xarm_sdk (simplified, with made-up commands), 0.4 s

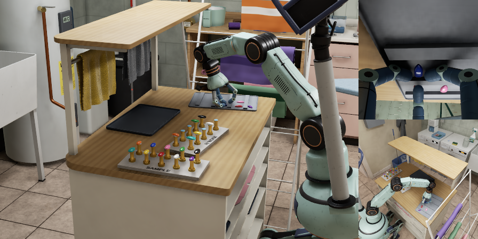R 397 -338 859, -40 -4 -91, -36 -91 20, 23, tips 0 -19 132, 17 10 132, -17 10 132. Base. Camera -60 1735 1600, 29 -89 -36, -95 -31 0
arm.set_servo_cartesian([396.9, -338.4, 859.0, 167.7, 20.8, -26.0])
arm.set_gripper_position(136)
arm.move_thumb(0.0, -19.1, 132.3)
arm.move_index(16.6, 10.0, 132.4)
arm.move_middle(-16.9, 10.1, 132.4)
base.move(0.0, 0.0, 0.0)

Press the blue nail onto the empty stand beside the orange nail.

arm.set_servo_cartesian([396.8, -338.2, 858.4, 167.7, 20.8, -26.1])
arm.set_gripper_position(78)
arm.move_thumb(0.0, -14.1, 132.3)
arm.move_index(12.5, 7.0, 132.3)
arm.move_middle(-12.9, 7.1, 132.4)
